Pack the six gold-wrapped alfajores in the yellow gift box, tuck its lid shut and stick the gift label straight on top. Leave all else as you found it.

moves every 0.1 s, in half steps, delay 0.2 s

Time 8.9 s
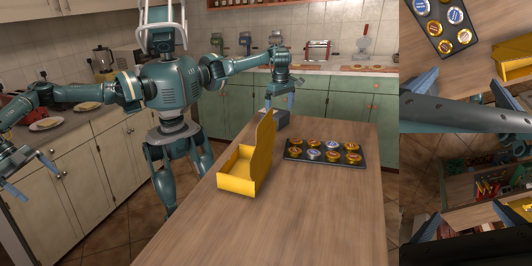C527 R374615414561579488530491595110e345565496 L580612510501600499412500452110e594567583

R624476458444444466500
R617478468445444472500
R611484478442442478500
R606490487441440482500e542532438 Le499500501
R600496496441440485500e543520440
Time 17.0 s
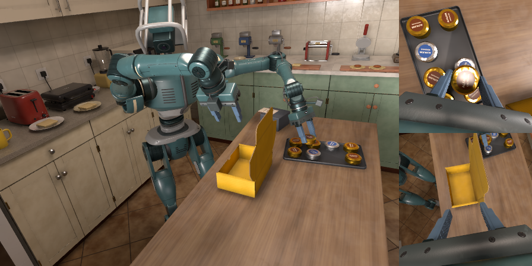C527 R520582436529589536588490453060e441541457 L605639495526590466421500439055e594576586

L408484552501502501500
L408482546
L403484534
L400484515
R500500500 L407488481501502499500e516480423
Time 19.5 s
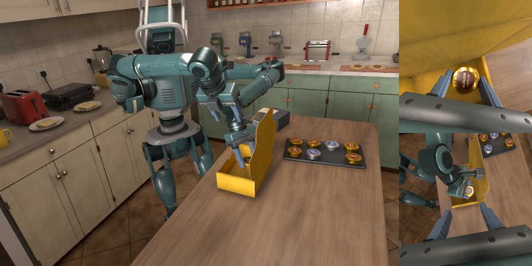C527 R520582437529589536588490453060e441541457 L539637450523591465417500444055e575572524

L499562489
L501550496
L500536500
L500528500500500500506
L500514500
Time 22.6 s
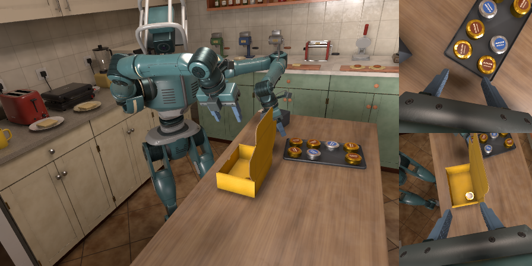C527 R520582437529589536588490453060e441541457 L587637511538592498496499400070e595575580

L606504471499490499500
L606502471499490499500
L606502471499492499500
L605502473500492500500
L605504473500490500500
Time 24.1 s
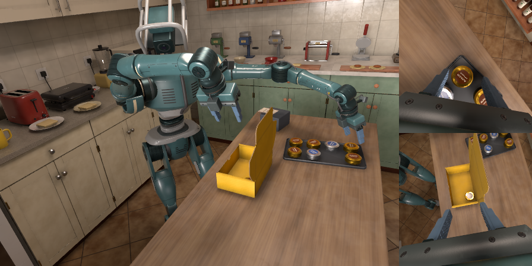C527 R520582437529589536588490453060e441541457 L655643496537593507519500402070e591580551

L497528503
L495548506500500500497
L496554504
L499544501500500500497
L499530499
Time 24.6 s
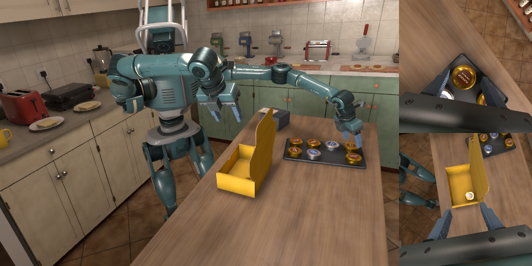C527 R520582437529589536588490453060e441541457 L655650497537593507519500402067e591583552

L500518500500500500497
L500508500
L500502500500500500497
hold
L500500500500500500497
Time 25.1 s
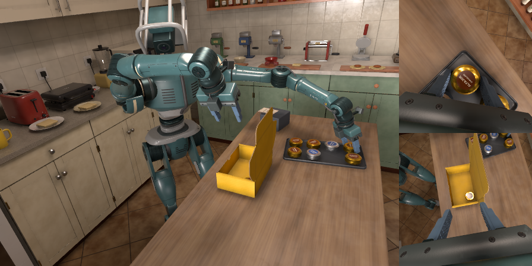C527 R520582437529589536588490453060e441541457 L655655497537593507519500402058e591586551

hold
L500500500500500500497
L499494501
L493464502500500500497
L483436507e512456532
Re500496500 L453434517e516452560
L424452528500500500497
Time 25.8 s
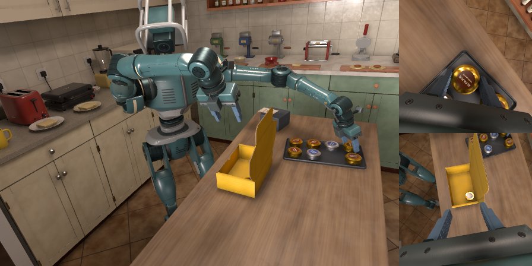C527 R520582436529589536588490453060e441541457 L654653497537593507519500402056e591585552

L406472536501500501500
L397480537
L396486538
L393486538
L394486537501500501500
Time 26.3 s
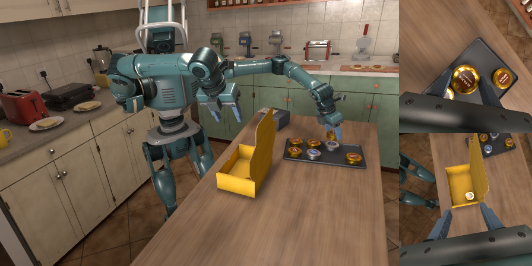C527 R520582437529589536588490453060e441541457 L635641503537593507519500402055e595576570

L393486538
L394486537
L396486535
L394488531
L391488526
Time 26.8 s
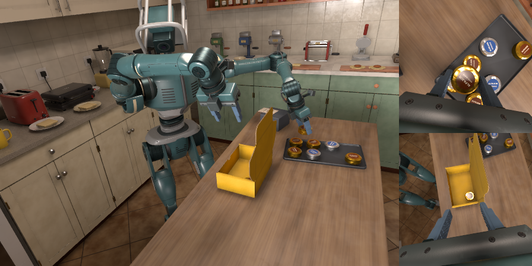C527 R520582437529589536588490453060e441541457 L608637513537593506518499402055e595575583

L392490513503498500500e502486467
L391494496
L396496469501496501500
L406500446501496501500
L418500427
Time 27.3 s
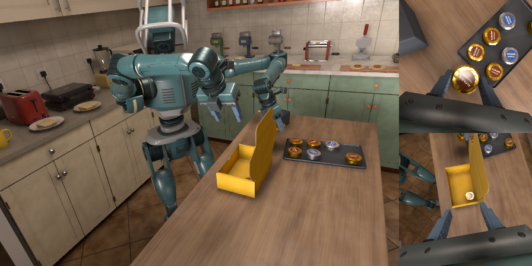C527 R520582437529589536588490453060e441541457 L580634517538592507519499402055e595573579

L430500413500498500500e472488375
L438500404
L445502402499498501500
L448502399
L452502401500498500500
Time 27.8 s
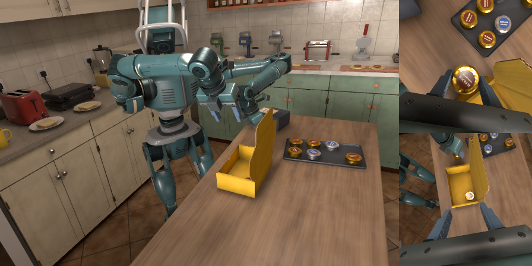C527 R520582437529589536588490453060e441541457 L559634498537592508522500402055e589571548

L451500399
L454506402
L467522414499500501500
L483542429
L502560456
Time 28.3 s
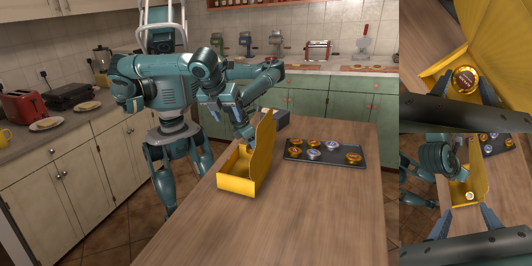C527 R520582436529589536588490453060e441541457 L545635470537593509523501403055e571573520

L516568482499500499500
L517564496
L508552500
L503538500
L500528500499500501505
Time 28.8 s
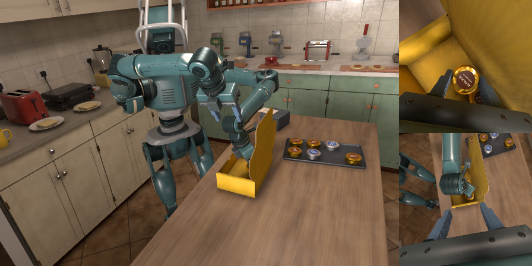C527 R520582437529589536588490453060e441541457 L546650462537593509524500403055e568582516

L501516501
L501506501500500500500
hold
hold
hold
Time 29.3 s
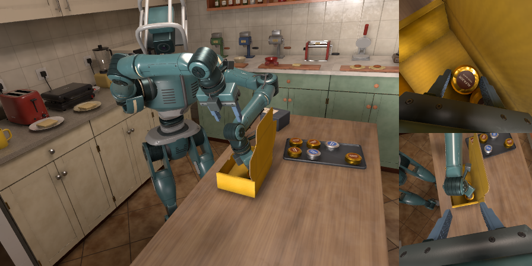C527 R520582437529589536588490453060e441541457 L546655463536593509524500403060e567584516

L497464500
L496430504
L494410522500502500500
L498416544500504500503
L518444570501506499500
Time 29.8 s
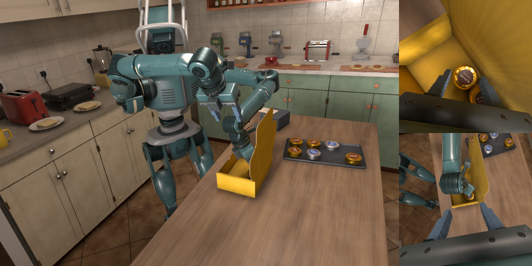C527 R520582436529589536588490453060e441541457 L545644464536593509523500403060e569578518

L538476590501506499505
L550496603501508499500e563486583
L551500605501508499500e559490590
L552500603501508499500e555490600
L554502602501510499504
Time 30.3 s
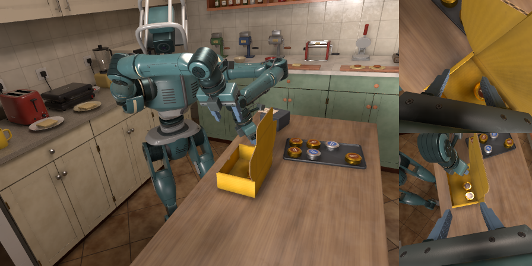C527 R520582437529589536588490453060e441541457 L553636484538592506517499402065e581572531

L562500593501510499500
L573500584501512499500
L589500566501514499500
L600502544500514497500
L609502519500512497500
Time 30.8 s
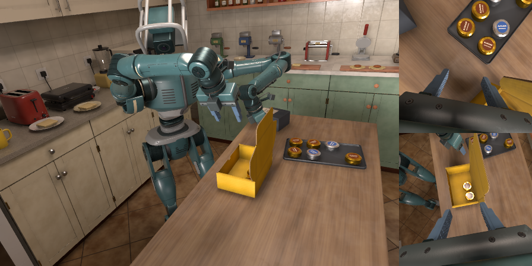C527 R520582437529589536588490453060e441541457 L569636508539592502508499400069e593572560

L613500499500512497500
L611500481501512499500
L609502469500510497500e499494507
L604504453500506497500
L599504441
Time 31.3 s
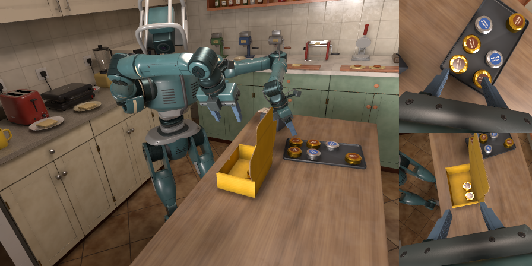C527 R520582437529589536588490453060e441541457 L598636510541591498497500400069e595575582

L591506431500502500500
L589506427
L588506426
L588504426
L586506424
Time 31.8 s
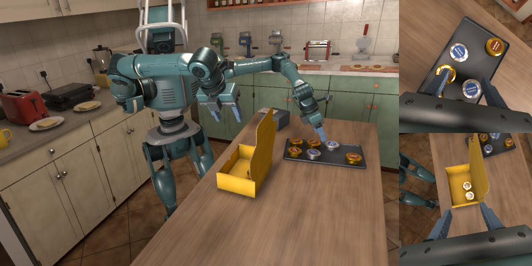C527 R520582437529589536588490453060e441541457 L623638495542591498494501400069e595574571

L582508426
L573520434496500499500
L559530446
L532526467
L509512484
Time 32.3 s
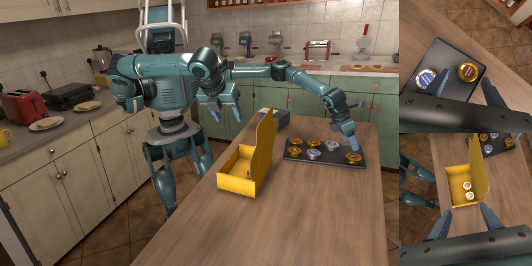C527 R520582436529589536588490453060e441541457 L645641478542591498495500400069e590578548

hold
hold
hold
hold
L499500499
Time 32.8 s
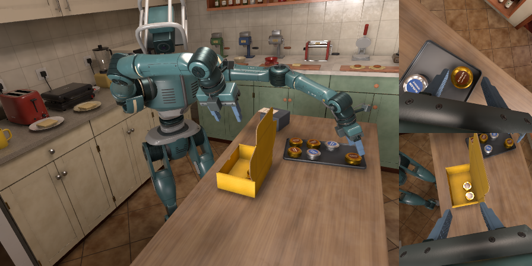C527 R520582437529589536588490453060e441541457 L647643475542591497495500400069e586581540

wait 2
L497524503
L496548507500500500496
L499556507
L500544503
L499530499500500500497
L500518500
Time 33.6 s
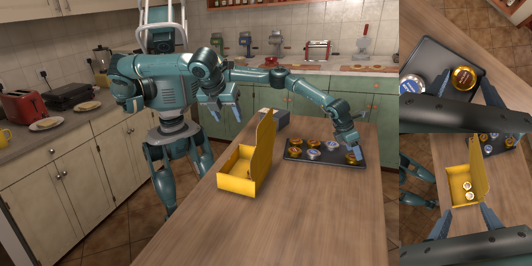C527 R520582437529589536588490453060e441541457 L647652476542591497494500400065e586586540

L500510500500500500497
hold
L500498500500500500497
L500498500
L500498500500500500497
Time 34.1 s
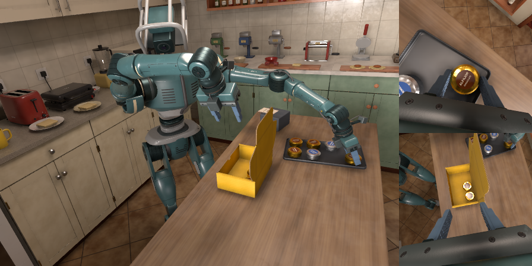C527 R520582437529589536588490453060e441541457 L647655476542591497494500400059e586587539

hold
L500500500500500500497
hold
L497482503500500500497
L491446508
L474430520
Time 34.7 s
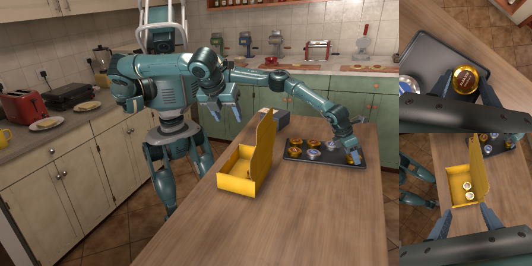C527 R520582437529589536588490453060e441541457 L647655476542591497494500400056e586587539

Re500500500 L450440538e531448576
L431462556
L417476565501500501500
L410482570
L408482570
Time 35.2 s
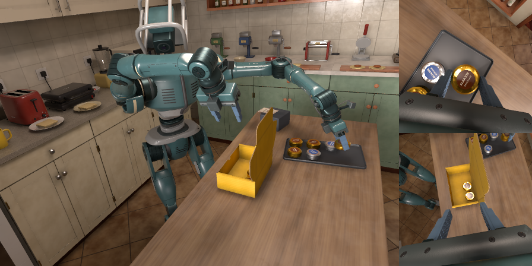C527 R520582437529589536588490453060e441541457 L633641486542591497494499400056e593575559

L408482570
L408482570
L406484569503498500500
L404484559503496500500
L397488550501492501500
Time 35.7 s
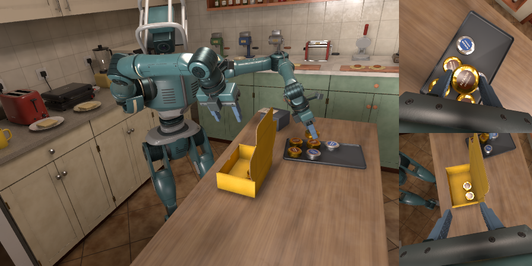C527 R520582437529589536588490453060e441541457 L612637503542590497494499400056e595574576

L392492537501486501500e500492492
L388496523501482501500e501486463
L387498503503478500500
L389500486503476500500
L395500462501474501500
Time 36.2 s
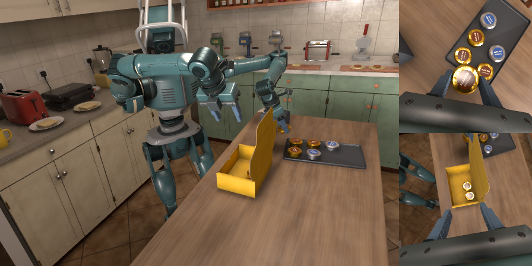C527 R520582437529589536588490453060e441541457 L584634512542591501505499400056e595573579

L405502442501474501500
L422500422500476500500
L434502409500480500500e454490381
L444502401500480500500e441480386
L454508402500482500500e439480403
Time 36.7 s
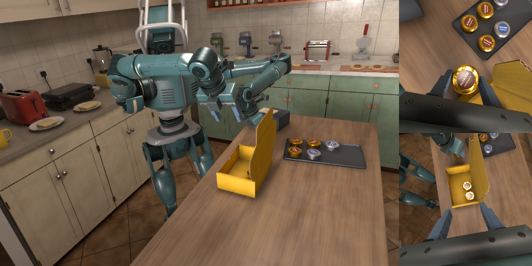C527 R520582437529589536588490453060e441541457 L560634498541590511527500404056e590571549

L464524411499484501500
L479544430499488501500
L499562462
L513568488
L511564499
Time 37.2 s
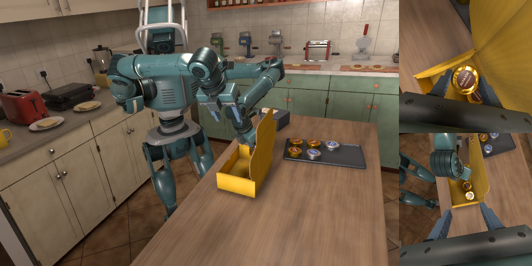C527 R520582436529589536588490453060e441541457 L550641477539591517540500409056e575571524

L504552501499500499500
L500538500
L501524499500500500505
L501512501
hold
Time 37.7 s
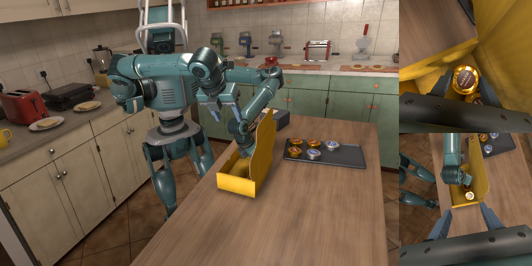C527 R520582437529589536588490453060e441541457 L552654476539590517540500409056e574579522

hold
L500500500
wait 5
L501500501
hold
hold
hold
